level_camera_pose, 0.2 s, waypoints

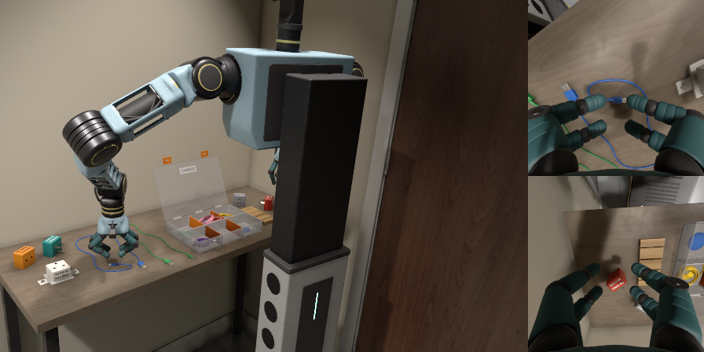R 118 568 1602, 0 100 0, -74 0 -67, 40, tips 19 -28 131, 19 28 131, -19 28 131, -19 -28 131. L -375 672 1143, 0 100 0, -96 0 -26, 22, tips 19 19 109, 19 -19 109, -19 -19 109, -19 19 109. Base. Camera 1465, 3 33 95, 100 -8 0
R530642650500600500426500433040t500500500i500500500m500500500r500500500 L406668536500600500404500474022t500500500i500500500m500500500r500500500 B500500500

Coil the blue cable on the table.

L406668536500600500404500529022r500501500
